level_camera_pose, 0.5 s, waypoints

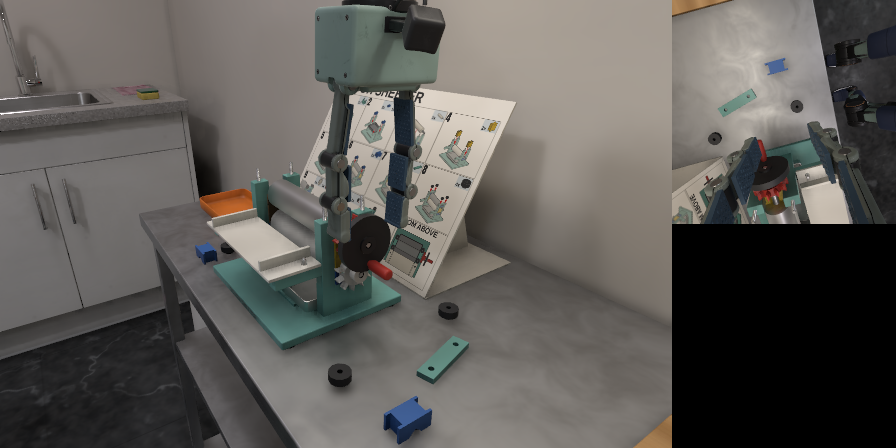R 30 172 426, -4 100 -3, -83 -5 -55, 58. Base. Camera 1171, -1 40 92, 100 2 0
R507543357496600497417495445058 B500500500

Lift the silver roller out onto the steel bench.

R497538384492600495417490445058
